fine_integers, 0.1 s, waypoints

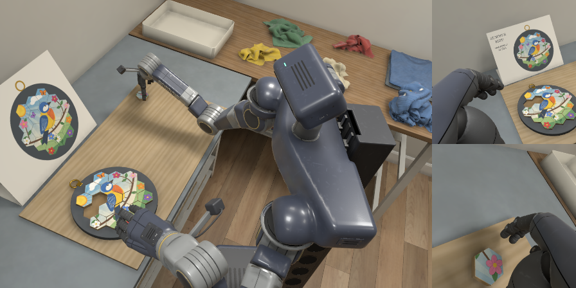R 493 -614 56, 0 0 -100, 20 -98 0, 83, tips 15 -2 124, 24 95 126, 7 96 125, -10 40 66, -22 39 60. L 377 215 385, -2 -50 -87, -89 41 -21, 96, tips 15 12 123, 21 -106 124, 4 -106 125, -13 -107 122, -28 -104 102. Base. Camera 345 646 1122, -11 -67 -73, -99 2 13
49321,-61421,5554,-31221,-3180,-65,8253,1488,-196,12426,2409,9535,12563,667,9580,12496,-1018,4038,6576,-2157,3905,5954,37706,21529,38474,14401,-23839,6229,9600,1505,1200,12308,2110,-10566,12423,401,-10620,12530,-1254,-10690,12154,-2814,-10437,10222,0,0,0

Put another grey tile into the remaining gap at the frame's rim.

49402,-61776,5298,-31335,-2837,-31,8250,1494,-189,12428,2406,9551,12561,664,9583,12491,-1025,4034,6533,-2080,3912,5902,37715,21643,38453,14399,-23839,6224,9600,1501,1198,12309,2112,-10566,12424,401,-10620,12530,-1257,-10690,12154,-2817,-10436,10223,-11,3,-1
